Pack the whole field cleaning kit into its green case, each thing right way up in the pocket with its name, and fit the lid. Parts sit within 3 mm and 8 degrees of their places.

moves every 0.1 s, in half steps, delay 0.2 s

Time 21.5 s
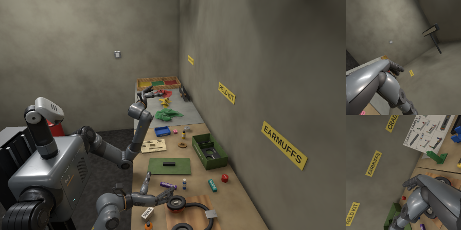C529 R485659393549496587582535455096t517487622i529606624m506607625r482607621e394707310 L472608525580490558559500419096t517513622i529394624m506393625r482393621e425699472

hold
R500494500 L500494500
R500482500e500482500 L500482500e500482500
R500468500e496464500 L500468500e498466500
R498454500e500456500 L498454500e500456500
R498446500e510456501 L498446500e510450501
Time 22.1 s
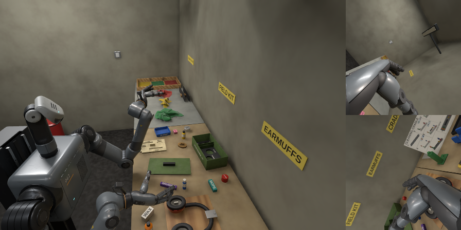C529 R485656393549496587582535455096t517487622i529606624m506607625r482607621e395706310 L472605525580490559559500419096t517513622i529394624m506393625r482393621e425697472

R500452500e506458501 L500452500e506454501
R502460500e500460500 L502460500e500458500
R500458500e500460500 L500460500e500460500
R498458500e500458500 L498458500e500460500
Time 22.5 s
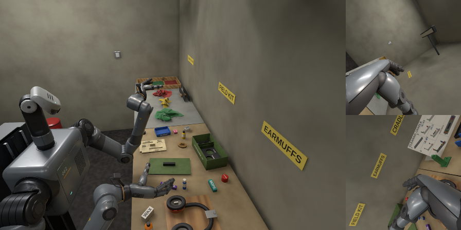C529 R485645393549497587582536455096t517487622i529606624m506607625r482607621e396694310 L472594525580490559559500419096t517513622i529394624m506393625r482393621e426685473

R500462500e496458498 L498462500e496462498
R500474500e486460497 L500472500e488470497
R500488500
hold
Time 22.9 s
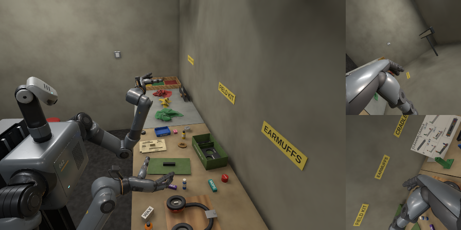C529 R485637393549496587582535455096t517487622i529606624m506607625r482607621e395685310 L472586525580490558559500419096t517513622i529394624m506393625r482393621e425677472

hold
hold
hold
hold
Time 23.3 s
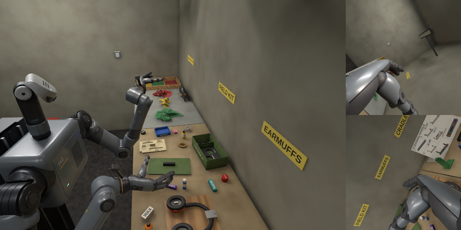C529 R485637393549497587582535455096t517487622i529606624m506607625r482607621e394685310 L472586525580490558559500419096t517513622i529394624m506393625r482393621e425677472

B500500506
B500500517
R500500500 L500500500 B500500531
R500500504 L498500504 B500500542
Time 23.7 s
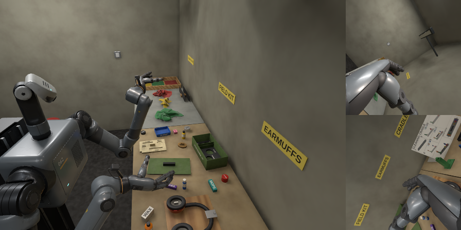C529 R485637394548496587582535456096t517487622i529606623m506607625r482607621e395685310 L471585526580490559560500420096t517513622i529394624m506393625r482393621e425677472

L496500504 B500500552
L496500502 B500500560
B500500567
L498500500 B500500573
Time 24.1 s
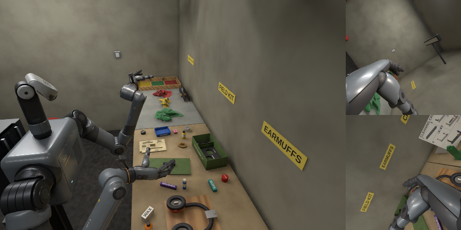C529 R485637414534496594588535469096t517487622i529606623m506607625r482607621e409685317 L450585541570490571571500430096t517513622i529394624m506393625r482393621e412677482

B500500577
R498500502 L498500502 B500500579
B500500579
B500500577
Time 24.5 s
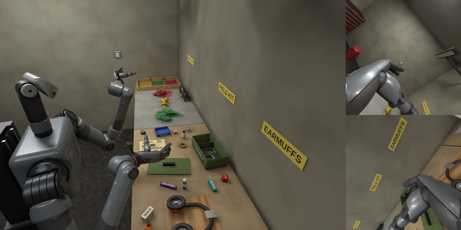C529 R479637441512497599593535490096t517487622i529606623m506607625r482607621e426685329 L416586557552490585585500448096t517513622i529394624m506393625r482393621e392677491

B500500572
B500500566
B500500558
B500500550
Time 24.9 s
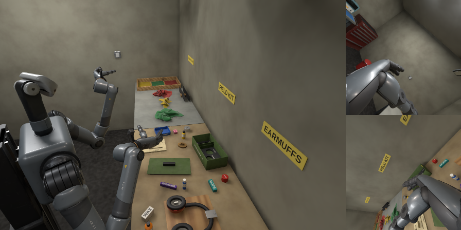C529 R467637465490497599593535510096t517487622i529606623m506607625r482607621e440685345 L380586565532490594595500468096t517513622i529394623m506393625r482393621e372677495

L502498498 B500500539
R502500498 B500500528
B500500515
R504500496 L506500499 B502500503
